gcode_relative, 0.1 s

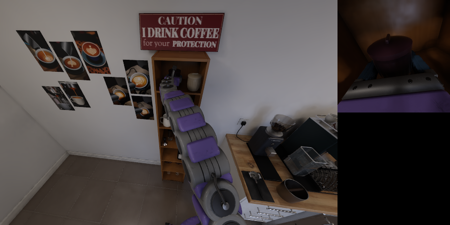R 856 189 665, 99 -11 -12, -11 -99 0, 82. Base. Head 6 39. Camera 61 152 980, 77 8 -63, 10 -99 0

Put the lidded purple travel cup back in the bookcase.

G91 G1 X0.0 Y-0.4 Z0.1 A0.0 B-0.4 C0.0 S94.0
